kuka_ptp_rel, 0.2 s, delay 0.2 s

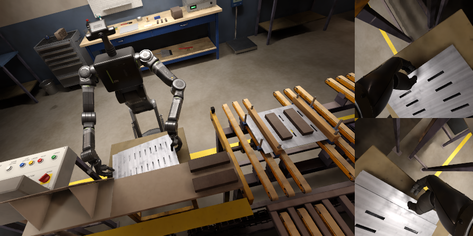R joints 47 13 -25 43 29 -85 94, 573 -213 26, -4 63 -77, 4 -77 -63, 25, tips 15 27 124, 24 67 126, 6 66 125, -10 40 66, -21 39 60. L joints 57 33 -69 61 68 -77 118, 547 231 52, 4 -65 -76, 5 -76 65, 0, tips 16 -51 120, 24 -68 125, 7 -63 127, -10 -40 62, -21 -40 56. Torso joints 379. Base. Camera 1277 322 1065, -71 0 -70, 19 97 -18

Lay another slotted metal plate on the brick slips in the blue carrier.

R: GRIP(26.1)
L: PTP_REL {A1 -0.01, A2 0.04, A3 0.03, A4 0.25, A5 -0.05, A6 -0.10, A7 0.19}
L: SET_ring({ring_x 0.1, ring_y -0.1, ring_z -1.9})
L: SET_little({little_x -0.5, little_y 0.2, little_z -1.6})
